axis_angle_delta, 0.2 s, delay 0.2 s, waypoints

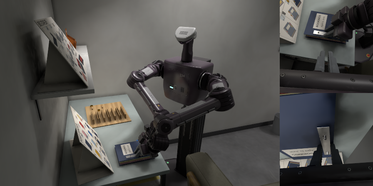R 511 15 53, 53 -27 -80, 45 89 0, 19. L 560 141 170, -24 -60 -76, -93 37 0, 7. Base. Camera 1115 687 834, -63 -67 -40, -73 69 0

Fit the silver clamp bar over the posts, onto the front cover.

right position: 0.0 -0.3 -0.2; rotation: 0.28 0.96 0.01 0.3; gripper: 0.0
left position: 0.0 0.0 0.0; rotation: 0.78 -0.08 0.63 0.5; gripper: 0.9
base: 0.0 0.0 0.0
